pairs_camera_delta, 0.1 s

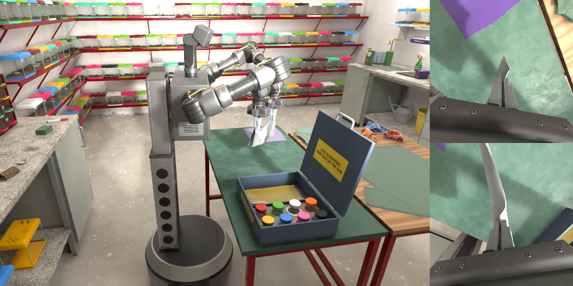R 231 -85 1569, 0 91 42, 81 25 -54, 2. L 342 -147 1704, 0 91 42, 80 25 -54, 2. Base. Camera 799, 0 -91 -42

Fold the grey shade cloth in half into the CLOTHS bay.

R: position x=+0 y=+0 z=+0 rotation rx=+0.0 ry=+0.1 rz=+0.0 grip=-2 | L: position x=-1 y=+0 z=+0 rotation rx=+0.0 ry=+0.1 rz=+0.0 grip=-2 | base forward=+0 left=+0 turn_left=-7.4
